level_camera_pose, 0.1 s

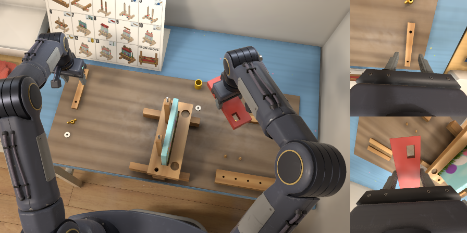R 149 941 402, 0 100 0, -89 0 -45, 58. L -358 1077 539, 0 100 0, -98 0 18, 52. Base. Camera 1166, -1 94 35, 100 1 0
R537735350500600500411500455058 L410769385500600500402500518052 B500500500

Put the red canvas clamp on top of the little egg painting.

R528728345499600499404499471048 L411769385
